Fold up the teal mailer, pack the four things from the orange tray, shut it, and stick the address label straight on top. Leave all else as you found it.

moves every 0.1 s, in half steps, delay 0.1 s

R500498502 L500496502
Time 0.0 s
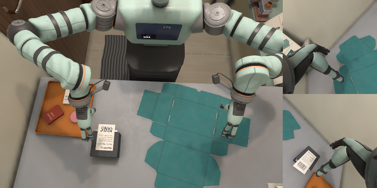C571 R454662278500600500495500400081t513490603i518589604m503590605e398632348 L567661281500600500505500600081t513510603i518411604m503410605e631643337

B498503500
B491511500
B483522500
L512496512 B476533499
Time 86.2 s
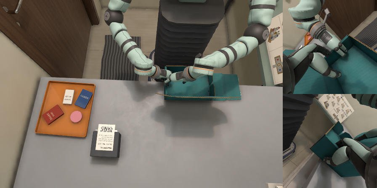C571 R527726348510599500599490498007t513527604i518546605m504547604e463680408 L537710337511599501599489501064t513499604i518421606m504423605e616668373

Li501503500
Rt500501500i500498500 L504520501i501504500
Ri500499500 L500508500
Rt500499500i500500499m500501500 L500494502
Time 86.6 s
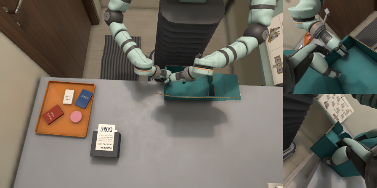C571 R527726348510599500599490498007t513527604i518547605m504548605e463680408 L537710337512599501599488501064t513499604i518422605m504423605e616667373

Rt500498500i500501499m500502500 L506472503499492494500
Rt500497500i500502500m500502500 L517456505498484498500i500501500
Rt500497500i500503500m500503500 L537470508495470503500i499498500
R504492503500498502500t500494500i500507500m500507500 L551490509495458507500
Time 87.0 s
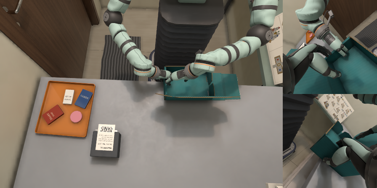C571 R527726348510599500599490498012t513524604i518549605m504550605e463680408 L541704337513599501598487515063t513499604i519424605m504423605e622667373

R506474501500500512500t500489500i500514500m500513500 L557500508497454508500e559534533
R506454501500502522500t500489500i500515500m500513500 L557504508498452510500e554534540
R505438497501502520500t500493500m500509500 L556508508496452510500e552532541
R501430494502502513500 L552510507497454508500e545530544
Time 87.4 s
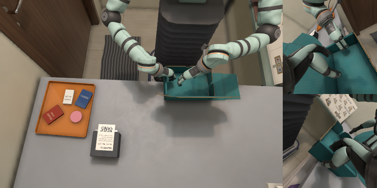C571 R527719348499600500600501498036t513514604i518563605m504563605e462677405 L551705338506600502589494545063t513499604i518423606m504423605e632672379

R492434490510512504500m500502500 L548528506497460508500
R480442484519528495500 L539548507497468506500
R469460480527542486500t500500501e482486501 L523566506498480502500
R461474481530550479500 L508576503
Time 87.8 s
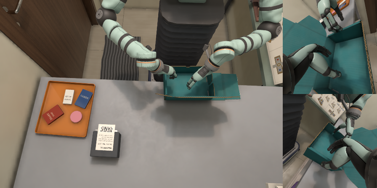C571 R523706344502599513598501478040t512513604i518565605m503566605e456668400 L561716339500600500573500569063t513499604i518423606m504423605e641681391

R457480480532554477500 L500578502
R457482480532554477500 L501572504502500498500
R459484481532554477500 L507552507505500495500
R461482481530554479500 L508532510505500493500
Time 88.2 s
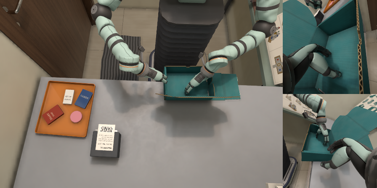C571 R514701340529591531580495440040t512513605i518565605m503566605e451667404 L561730339501600501572498569063t513499604i518423605m504423604e639684395

R465484480528554478500 L508526510m500500501
R468486476526556476500
R470488473523558473500
R475490471519558473500 L506524503i501504501m501504502
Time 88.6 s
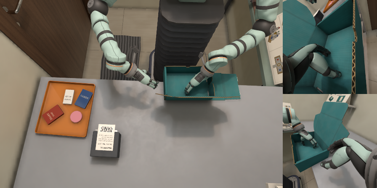C571 R508698335558576529546499411040t512513605i518565605m503566605e447667411 L562730340501600500572499569066t513499604i517420605m503420604e640685396

R483490471515558472500
R487490471513558474500e499522538 Li501505501m500505503
R489492472513560474500
R489492470513560474500 Li501506501m500506503
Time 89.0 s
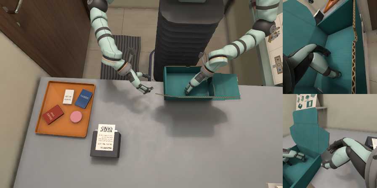C571 R505695329581559505503504400040t512513605i518565605m503566605e446671419 L562730340501600500572500569066t513499604i517420605m503420604e640685396

R491492472511556473500
R494492477510548477500
R499494484507532485500 Li501506501m501506503
R502498490503518492500
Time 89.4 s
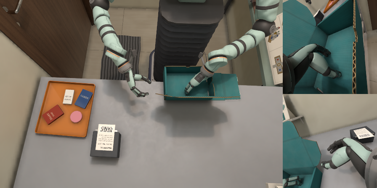C571 R503694323587546479470513405040t512513605i518565605m503566605e448675424 L561730340501600499572500569065t513499604i517421605m503421605e640685396

R501498494
Li501506500m500506503
Lm500507503
Li501506500
R507498497500502500500
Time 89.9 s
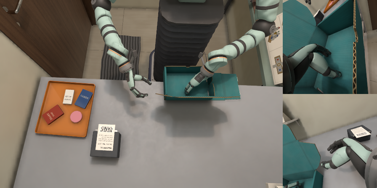C571 R503694322586545477467514407040t512513605i518565605m503566605e449676424 L561730340501600499572500569064t513499604i518424605m503421605e640685396

R526500490500504500500
R545502485500506502500
R554502483500510502500 Lm501507503
R553502485498514502500 Li500503501
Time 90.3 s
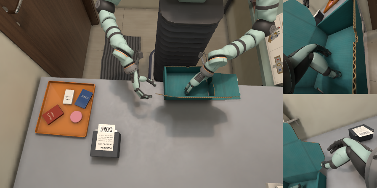C571 R511694320585545472463514408040t512513605i518565605m503566605e456681422 L561730340501600499572500569063t513499604i518424605m503421605e640685396

R542500493499530506500 Lm501508503
R528496503501546508500 Li500502501
R521494508499554508500
R519496509501556508500e637544532 Li499501500
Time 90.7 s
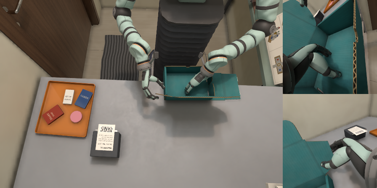C571 R517694319571548448437511423040t512513605i518565605m503566605e479695427 L561730340501600499572500569064t513499604i519424606m503421605e640685396

R520494512501554508500e612524521
R524492514501550508500e585512513
R527492521501542506500i499500501e565506509 Li499500499m501509502
R528488527499530504500e547502510
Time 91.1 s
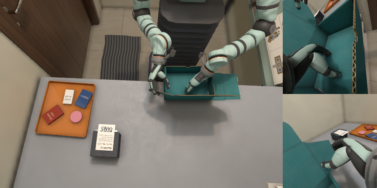C571 R521693322545551427413507452041t512513605i518567605m503566605e499698430 L561730340501600499572500569063t513499604i518424606m503421605e640685396

R531486530e516502511 Lm501509502
R535488530500494500500i500497500e483502507 Li500498500m501510502
R540490527500478498500e455500500
R544494518501464496500i500497500m500498500e444496496
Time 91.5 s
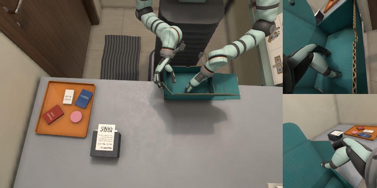C571 R527690328543551426412507453042t512513605i517567606m503567605e500698432 L561730340501600499572500569064t513499604i517424605m503421605e640685396

R544498504501454494500e434490483 Li501499500m501510503
R541504489501448492500i501496500e421482466
R534508479501444492500i501495499e409470452
R526508476501448494500e410460446 Lm501511502
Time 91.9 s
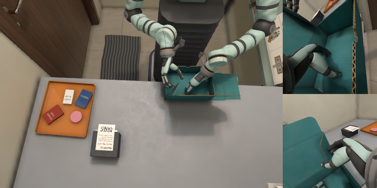C571 R537691329572548449438511422040t512513605i518566606m503565605e480694425 L561730340501600499572500569065t513499604i518422605m503421605e640685396

R513502482501468496500
R501498496500488498500
R490490521500484498500 Lm501511503
R481484539500472498500i500501501 Li499500500
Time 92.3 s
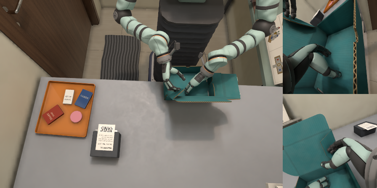C571 R538691329581547463453512412039t512513605i518563605m503565605e469689421 L561730340501600499572500569064t513499604i518422605m504421605e640685396

R476488545500464502500i500502501
R475496540496456510500
R479508529494452521500i500502500 Lm501512503
R484518520493450531500m500501500
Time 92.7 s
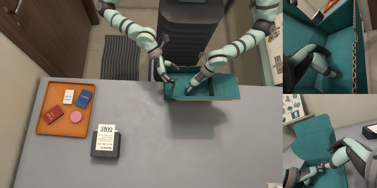C571 R533690339584553488482507402040t512513605i518565606m503565605e449674419 L561730340501600499572500569064t513499604i517423605m503421605e640685396

R485522514492450535500 Lm501512502
R488522512492452535500
R488520512493454531500
R490516510493460527500
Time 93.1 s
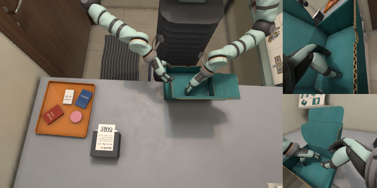C571 R529696343568572512517501401041t512513605i518566606m503566605e440655408 L561730340501600499572500569064t513499604i517423605m503422605e640685396

R495510507495472519500
R499504504498484512500e499472480
hold
R502498500500498502500
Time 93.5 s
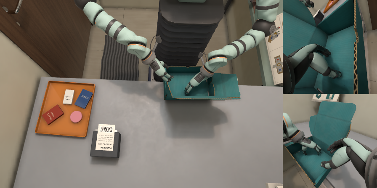C571 R528698345559579519530500405041t512513605i518566606m503566605e440649404 L561730340501600499572500569064t513499604i517423605m503422605e640685396

Lm501511503
hold
Rt500498500i500503500m500502500 L509520508
Rt500492500i500508500m500508500 L509496506505500497500
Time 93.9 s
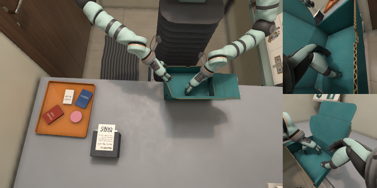C571 R528698345559579519530500405041t512512605i518566606m503566605e439648404 L561730340501600499572499569064t513499604i517423605m503422606e640685396

R507500497499498504500t500489500i500511500m500511500 L511466504500500500500
R525506494489484518500 L523432508m500508500
R544512491477470537500 L538412515m499494498
R552516491474466544500 L548408518502498502500m499491498
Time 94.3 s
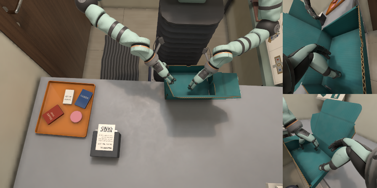C571 R532700343544588518542498409062t512502605i518577606m503577605e444649398 L566717341501600499572500569059t513499604i517423605m504431607e646682395

R553518489472466546500 L555414520503494507500m499491498
R551520488472464544500 L567442524505484517500m500495499
R546524492475466540500 L573470527507474528500
R536540494480476531500 L574486527509468532500
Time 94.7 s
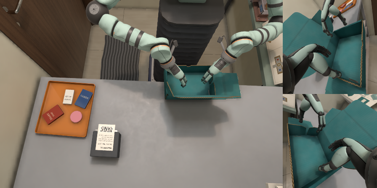C571 R542706340510599506565498424063t512502605i518577606m503577605e456651386 L580705346488599501563507578064t513499604i517423605m503423605e660679403

R523558498488486520500 L574494527508468534500
R510570502494492511500 L572498529508468534500
R502574502 L570500528508468534500
R497572504 L570506528508468536500e531492605
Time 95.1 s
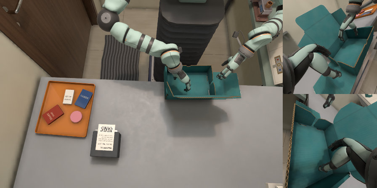C571 R545719339499600501571501429063t512502605i518577606m503577605e463656384 L593704351466594502542514590064t513499604i517423605m504422605e669678419

R497566506502500500500 L570514528510470536500e525488602
R495548507504500503500 L572524529510472538500
R492528509505500505500 L572534529509474540500
R490526508 L570550530509478540500e529458554
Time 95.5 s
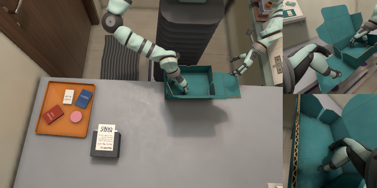C571 R545730339499600502571502429064t512501605i518578605m503578604e466663386 L608708357440580498517515597064t513499604i517423605m504422605e676675441

L571562526511480541500e506482550
R493526503507502507500 L568564520512482539500e459532560
Ri500497501m501497503 L556558518508484534500e436554556
Ri500496501 L534538512504490525500e452540532
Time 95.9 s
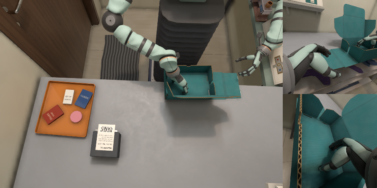C571 R544730340499600501570501429066t512501605i518580605m503580604e466663387 L624722363418557493497509600064t513499604i517423605m504422605e672676456

Rm501496503 L515518505502496513500
L504508499501498504500
Ri500495501m501495503
hold
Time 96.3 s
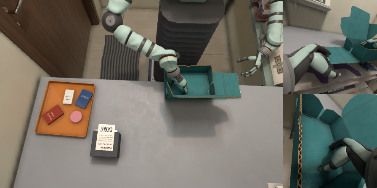C571 R544730340499600500570501429065t512501605i518579605m503579604e466663387 L627725365415551491494508600064t513499604i517423605m504422605e668678458

R493526505i499495500
hold
Rm502495503
Ri500495500 L497498495
L497498493
L497498493
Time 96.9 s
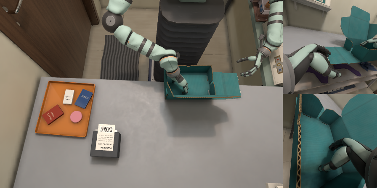C571 R544730339499600500570501429064t512501605i518577605m503578604e466663387 L627725364415551491494508600064t513499604i517423605m504422605e669678458

hold
Ri499496501
Rm501495504
L498504498
L498530498
